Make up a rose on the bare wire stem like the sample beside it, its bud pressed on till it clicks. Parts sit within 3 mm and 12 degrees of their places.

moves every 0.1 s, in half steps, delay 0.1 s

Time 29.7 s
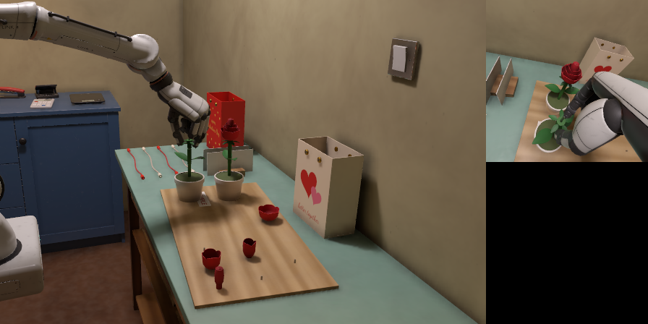C519 R467605587492597523599509496011t522542677i522586678m509563594r486559584l469558576e357518506

Rt500498500i500502500
Rt500497500i500503500
Rt500493500i499511500m500500503r500499503l500499502
Rt499492500i499512500m500498505r500497505l500498506
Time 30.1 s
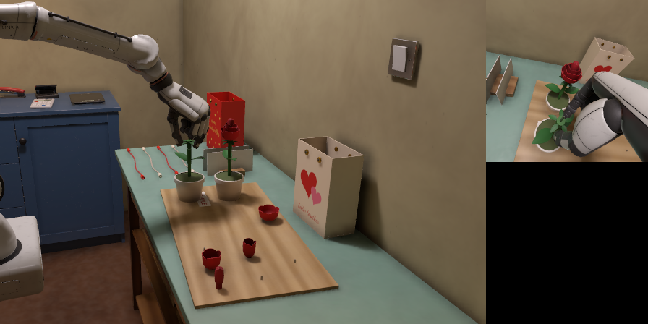C519 R467605586492597523599509496015t522539677i522589678m509563594r486559584l469558576e357518506

Rt499496500m500498506r500497505
Ri500503500m500498505r500498505l501499506
Rm499500503r500500503l501500502
Rm499500503r500500503l501500502
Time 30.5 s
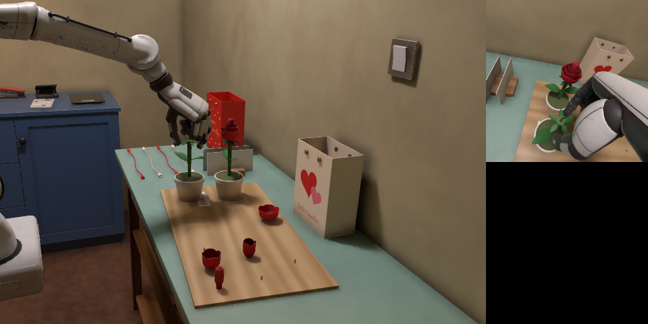C519 R467605586492597523599509496025t521533677i522600678m509560601r486556590l469555583e357518506

R501494497t500499500i500501500m500501503r500501502l501500501
R500472491503500496500t500493500i500506500m500501503r500501502
R501448481508502494500t500488500i499512500r500501502
R514434466515506490500m500501502
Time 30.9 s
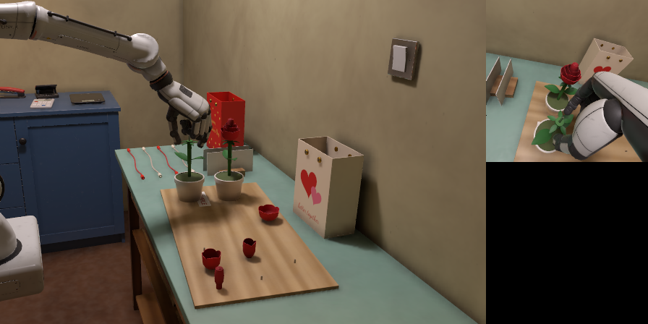C519 R467601585494597525600507496030t521530677i522603679m509561604r486557593l470555584e354518504

R528440454522510491500
R545462443528514492500
R556488435529518494500
R561512434529520494500
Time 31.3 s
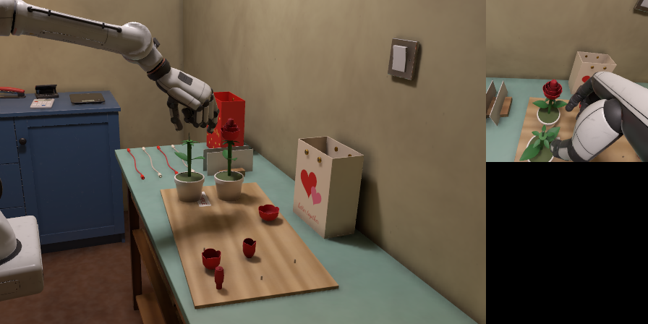C519 R475590576503591542599502488043t521522677i521612678m509562606r486557594l470555584e348518500

R559528440527522495500
R557540441527524495500
R555546442524524494500
R553554445521526493500
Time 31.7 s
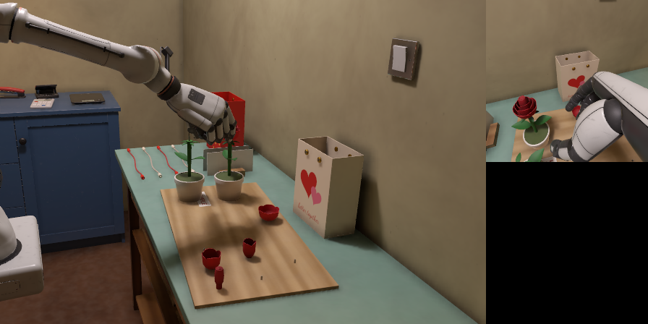C519 R488596563514580558596503472043t521522677i521612678m509562606r486557594l470555584e351518502

R547556453517526493500
R536552461511524494500
R525542471507520496500
R522536477507516496500
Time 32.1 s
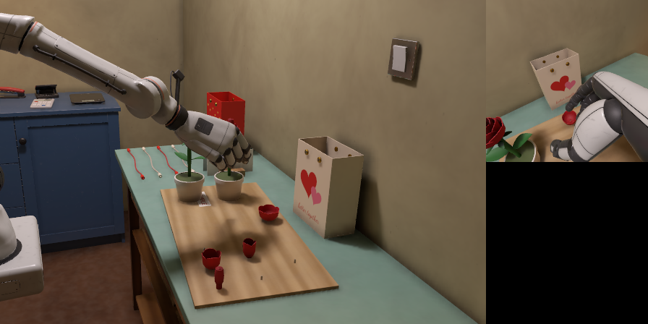C519 R498606554528572563590503457043t521522677i521612678m509562606r486557594l470555584e357518503

R523544475505518497500
R525552471503520496500
R529560469503524496500
R530568471499526498500
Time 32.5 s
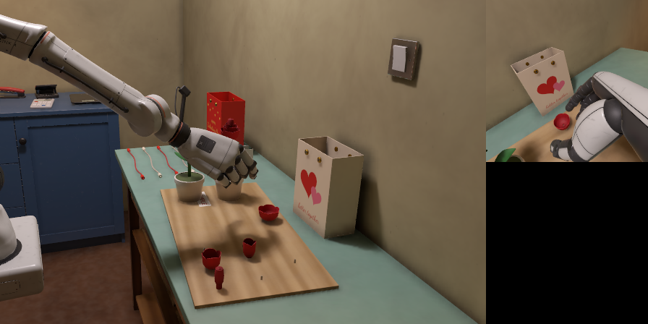C519 R504615548538569561583503444043t521522677i521612678m509562606r486557594l470555584e365519505

R526570473495528498500
R522566477493526499500
R517554484494522501500
R510532493
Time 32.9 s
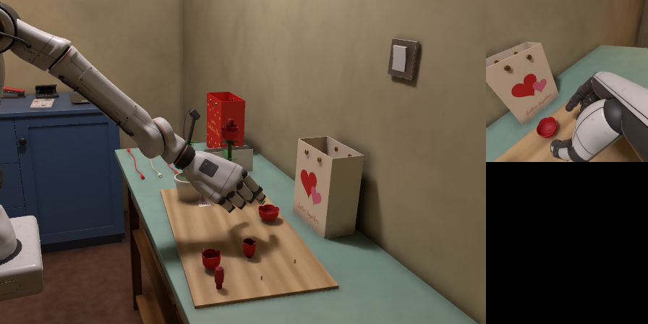C519 R511630542549571551571501430043t521522677i521612678m509562606r486557594l470555584e377522509

R501512497498504501500
hold
R498498501
hold
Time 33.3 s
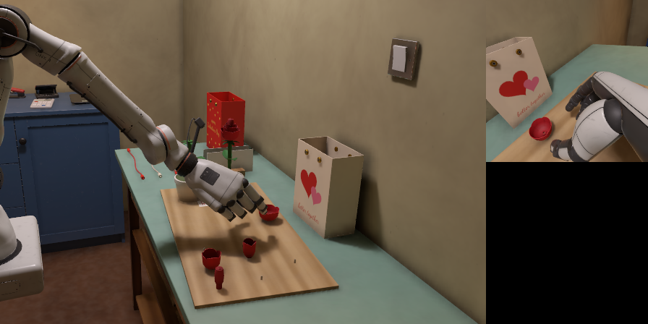C519 R511633541551572548568501427044t521522677i521612678m509562606r486557594l470555584e378522510

R501500502
R510510511
R524522524
R535530536
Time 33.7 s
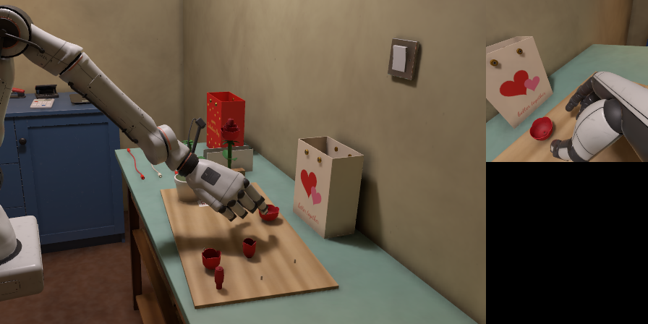C519 R513634543551572548568501427044t521522677i521612678m509562606r486557594l470555584e382524512

R538534539
R534528534
R526520525t500505500i500496500
R518514518t500508500i500494500
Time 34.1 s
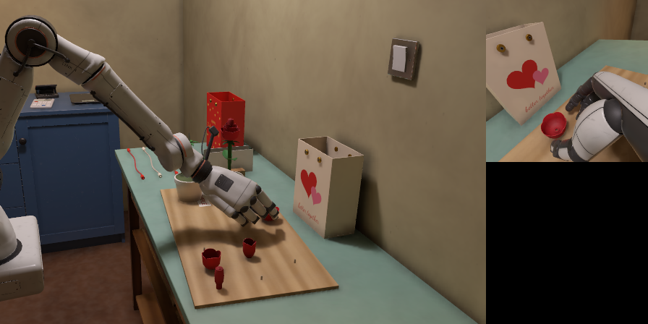C519 R522642551550572548568501427043t521522677i521612678m509562606r486557594l470555584e392529517

R514510513i500494500
R506504508t500505500i500493500
Rt500505500i500493500
Ri500493500
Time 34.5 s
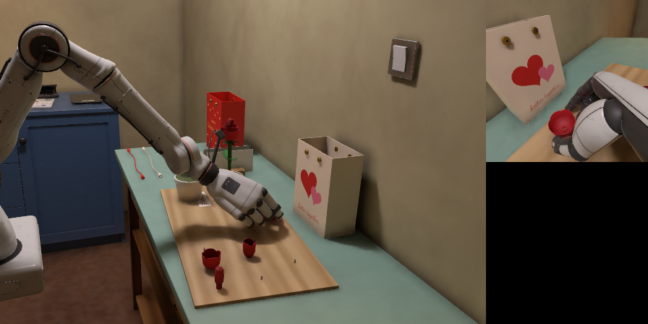C519 R524644553551572548568501427032t521530677i521604679m509562606r486557594l470555584e395531518

Rt500501499i500496499
Rt501505499i501493499m500500498r500500499l500500499
Rt501509498i501490498m500499495r500500496l500500496
Rt501512498i501490498l501501496
Rm500500495r500500496l501501496
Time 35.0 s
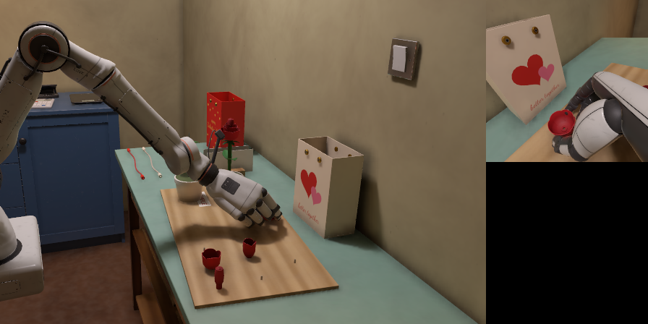C519 R524644553551572548568500427029t521531677i521601678m509561602r486557591l469556582e394531518

Ri501490498m500500495r500500496l501501496
Rr500500496
R499496498m500500496r500501496l501501497
R499482498m500500496r500501496l500501497
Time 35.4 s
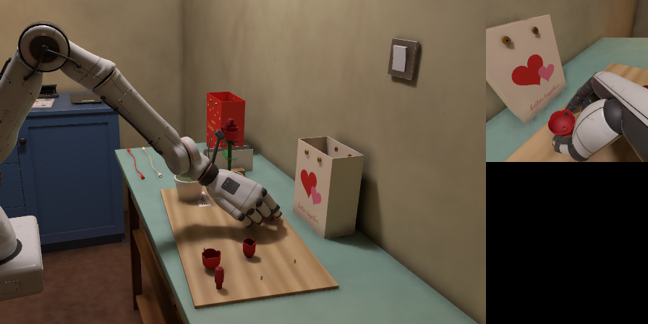C519 R524644553551572548568501427028t522532676i521600678m509561597r486557586l470557577e394531518

R496464497
R488444499m500500496r500501496l500501497
R478434505500502500500
R461426511500504500500m500501497r499501497l500501498
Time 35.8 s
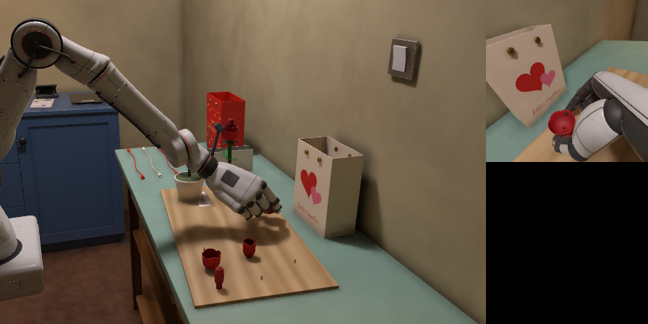C519 R523635553551571548568500427028t522532676i521600678m509561592r486558582l469558574e387527516

R444424518498506501500
R432424525498506501500m500502498r499502498l500501499
R424430526500506500500
R420436528500506500500
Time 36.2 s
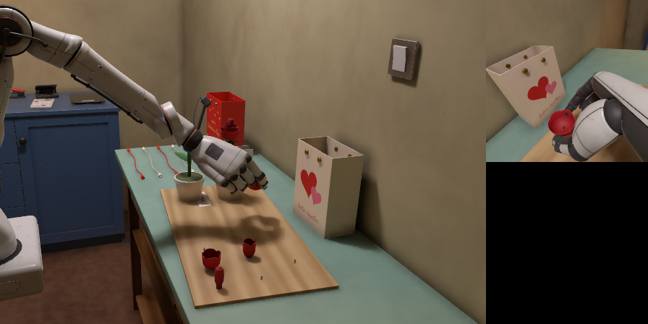C519 R510618558554571545564500423028t522532676i521600678m509563590r486560580l469559572e370521512

R418438529498506501500
R416440530499508503500
R414440529499508503500
R414442529499506503500
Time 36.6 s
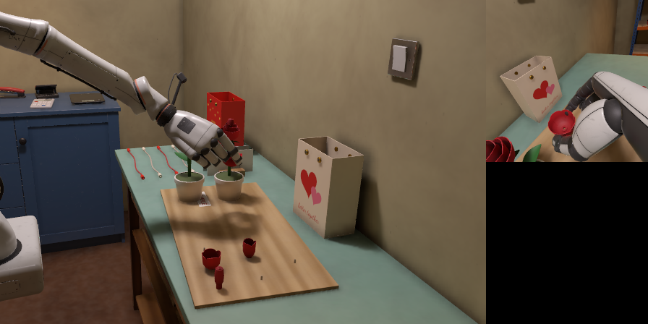C519 R492604565557571541559499419029t522532676i521600678m509564589r485560579l469560572e356518506

R415442531500506500500
R416442530500506500500
R420444528499506503500
R435450523499506503500
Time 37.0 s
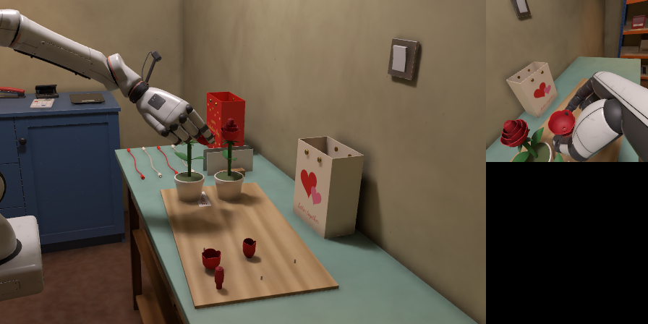C519 R474591572560571537554498416029t522532676i521600678m509564589r485560579l469560572e349518498

R451460519
R474478511501502502500
hold
R500498500
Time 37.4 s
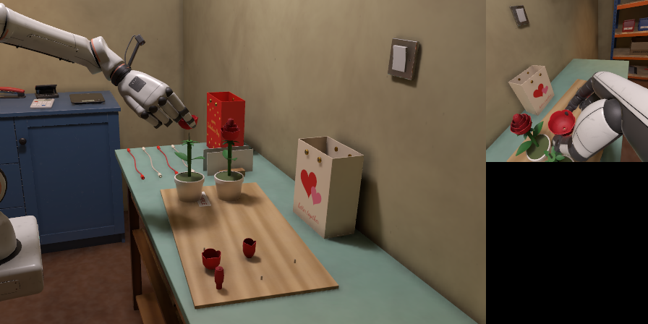C519 R465584575560572535552499414029t522532676i521600678m509564589r485560579l469560572e348518496

hold
R500498500
R499500516
R497500538
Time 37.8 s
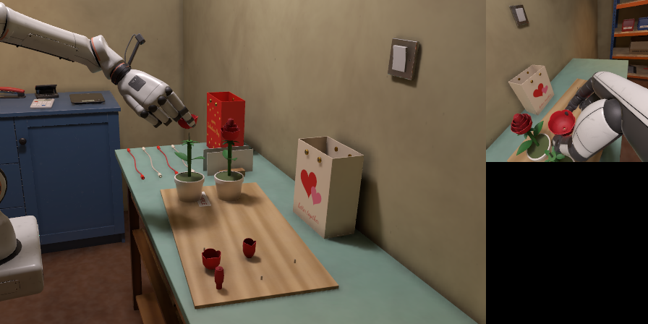C519 R465584577560572536552499415029t522532676i521600678m509564589r485560579l469560572e348518497

R498504548
R501506545
R499512532
R498516522
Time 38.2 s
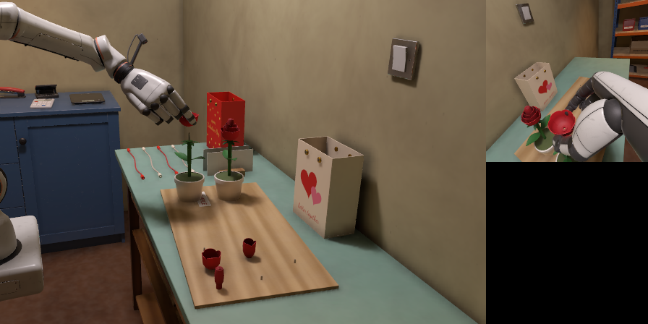C519 R465586586560572535552499414029t522532676i521600678m509564589r485560579l469560572e353518505

R499516512
R501516502
R501516497
R501516497
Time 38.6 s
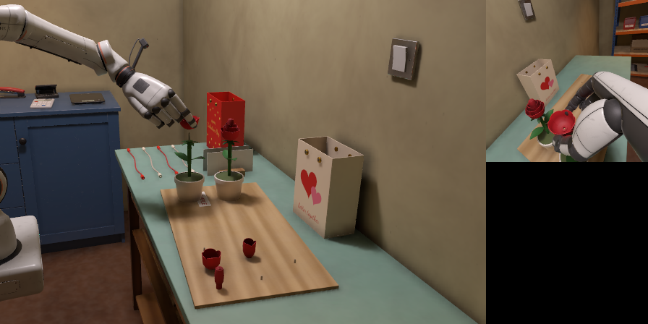C519 R465590588560572535552499414029t522532676i521600678m509564589r485560579l469560572e354518507

R499516498501500502500
R498520496
R500522496
R501524497
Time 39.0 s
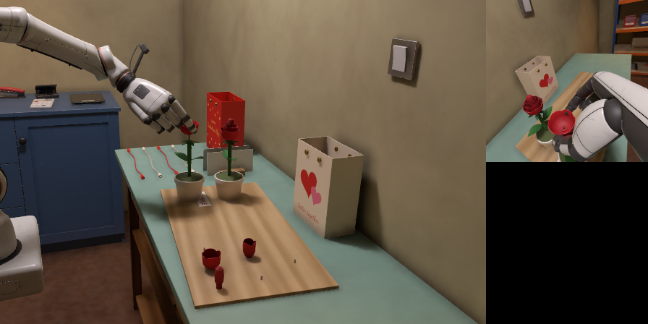C519 R465594588559572536552499415029t522532676i521600678m509564589r485560579l469560572e355518508

R499516498
hold
hold
hold
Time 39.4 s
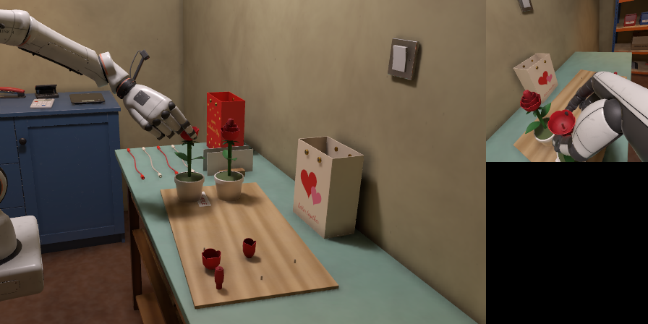C519 R465597588560572536552499415029t522532676i521600678m509564589r485560579l469560572e355518508

R501500497t499508499i501492499
R501502497t500503500i501497500
Rt500499500i500501500
R499500498i500501500
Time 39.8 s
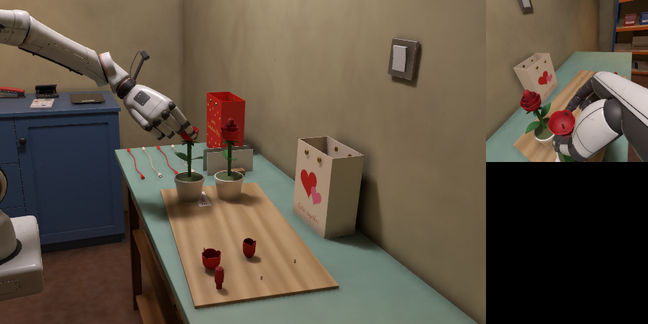C519 R465597588559572536552499415030t521531677i521601678m509564589r485560579l469560572e356518509

Rt500499500i499502500
Rt500498500i500502500
Rt500495500i500506500m500500502r500499501l500499501
R498496496t500492500i500508500m500499508r500500505l501498505
